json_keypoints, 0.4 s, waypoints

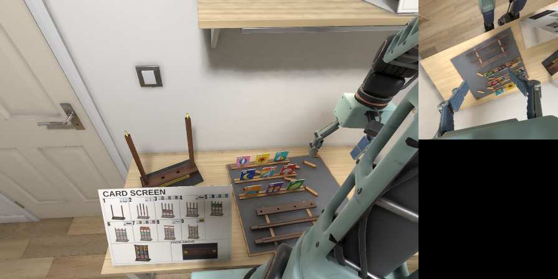R 355 -247 384, 0 0 -100, 11 99 0, 108. Base. Camera 0 130 829, 69 -4 -72, -5 -100 0
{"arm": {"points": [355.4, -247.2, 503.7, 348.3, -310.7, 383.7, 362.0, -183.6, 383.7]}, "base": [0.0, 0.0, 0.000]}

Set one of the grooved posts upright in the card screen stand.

{"arm": {"points": [398.0, -128.8, 431.5, 380.9, -175.6, 311.5, 415.0, -81.7, 311.5]}}
